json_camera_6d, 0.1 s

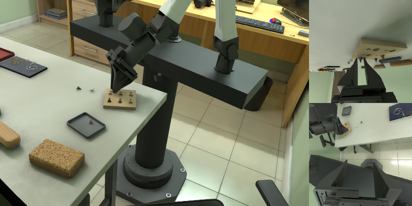R -186 -355 1064, 3 100 -5, -82 5 57, 75. L -130 -48 908, -72 68 12, 41 56 -72, 18. Camera 508, 11 -82 -56
{"right": {"position": [-0.186, -0.355, 1.064], "rotation": [-0.572, -0.023, -0.820, -0.819, 0.054, 0.571], "gripper": 0.075}, "left": {"position": [-0.130, -0.048, 0.908], "rotation": [0.557, 0.478, 0.680, 0.407, 0.557, -0.724], "gripper": 0.018}}

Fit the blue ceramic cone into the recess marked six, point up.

{"right": {"position": [-0.185, -0.355, 1.064], "rotation": [-0.572, -0.023, -0.820, -0.820, 0.054, 0.570], "gripper": 0.075}, "left": {"position": [-0.127, -0.052, 0.906], "rotation": [0.584, 0.453, 0.674, 0.407, 0.555, -0.726], "gripper": 0.018}}
